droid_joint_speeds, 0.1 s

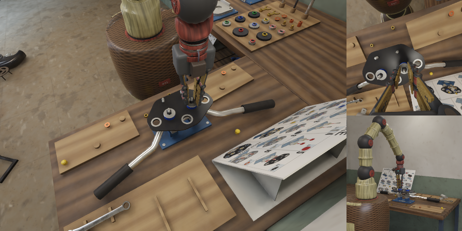R joints 2 0 35 105 0 41 10, 491 -14 995, 0 0 -100, 20 98 0, 22. Torso joints 245. Camera 807 -197 1422, -54 20 -82, 43 90 -7

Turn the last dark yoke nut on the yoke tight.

[-0.01, 0.00, -0.01, 0.00, -0.02, 0.01, -2.00, 0.83, 0.000]
